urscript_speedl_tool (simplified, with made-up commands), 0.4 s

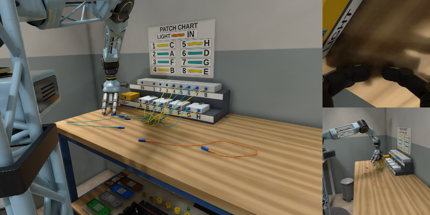R -304 337 1197, 0 100 4, -2 4 -100, 16, tips 0 -21 158, 30 128 154, 0 19 160, -30 124 157. Base. Camera 347, -1 28 96, 100 4 0

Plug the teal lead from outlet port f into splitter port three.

speedl(in_tool([0.000, -0.016, 0.005, 0.00, 0.00, 0.00]), a=5)
rq_move(227)
set_thumb([0.000, 0.000, 0.000])
set_index([0.000, -0.004, 0.001])
set_middle([0.000, 0.000, 0.000])
set_ring([0.000, 0.000, 0.000])
set_base([0.000, 0.000, 0.000])
